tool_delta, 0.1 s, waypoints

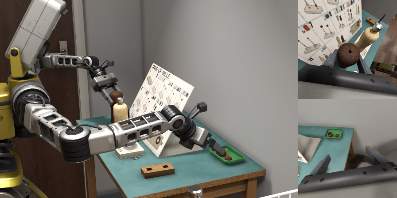R 171 620 1397, 55 66 51, 68 0 -73, 110. L -155 627 1920, 55 67 -50, -67 0 -74, 57. Base. Camera 773, -1 31 95, 100 2 0

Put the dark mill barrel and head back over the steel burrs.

R500500501502500499500 L553502483509500492489 B500500500
